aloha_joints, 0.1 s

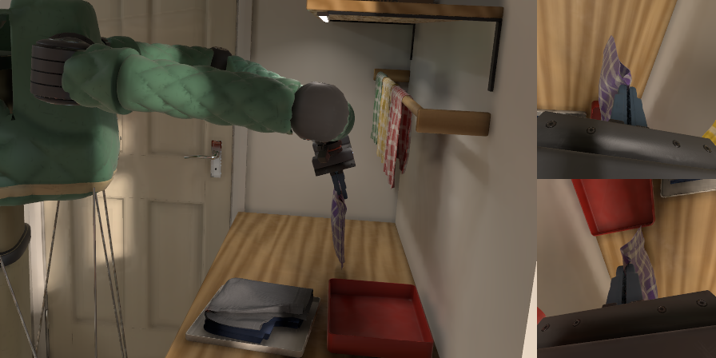R joints 86 29 -99 105 65 -82 6, 783 -18 1085, 30 -9 -95, -91 25 -32, 2. L joints 89 44 -101 104 71 -66 -41, 834 172 1094, 31 -9 -95, 91 -25 32, 2. Torso joints 867. Base. Camera 251 -1641 1529, 19 95 -23, 98 -18 5
[1.545, 0.776, -1.759, 1.822, 1.242, -1.144, -0.711, 0.02, 1.504, 0.504, -1.728, 1.834, 1.130, -1.433, 0.097, 0.02, 0.867, 0.000, 0.000, 0.000]

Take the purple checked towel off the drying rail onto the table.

[1.525, 0.792, -1.763, 1.784, 1.247, -1.119, -0.760, 0.04, 1.487, 0.460, -1.737, 1.783, 1.119, -1.409, 0.093, 0.00, 0.870, 0.000, 0.000, 0.000]
